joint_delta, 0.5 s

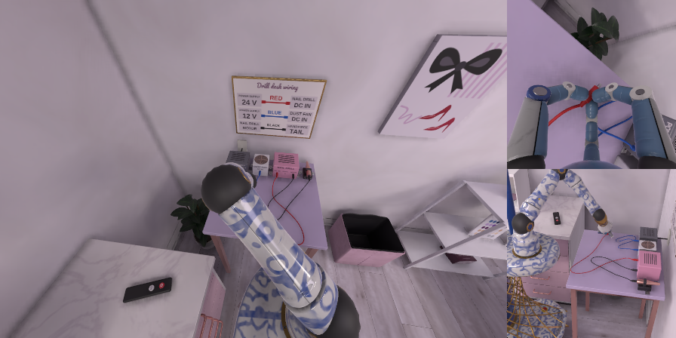R joints -59 48 -39 111 -76 -42 122, 503 332 32, 26 50 -83, 96 -1 29, 8, tips 0 -13 132, 9 5 130, -11 7 132. Torso joints 517. Base. Head 4 46. Camera 21 156 743, 70 4 -72, 6 -100 0

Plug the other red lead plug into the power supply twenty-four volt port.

R446514483573852493369492t500506496i500500501m507492493 B500500500
